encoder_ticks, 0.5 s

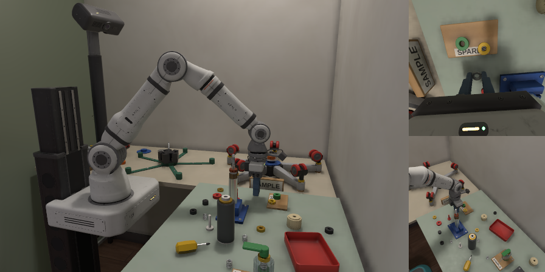R joints -16 34 100 0 47 16, 584 152 39, -1 -1 -100, 0 -100 1, 22. Torso joints 409. Camera 704 -822 465, -30 93 -22, 95 31 -1
1864,2433,3183,2046,2584,2232,22,409

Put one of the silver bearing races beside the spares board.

1863,2460,3192,2047,2547,2232,36,409
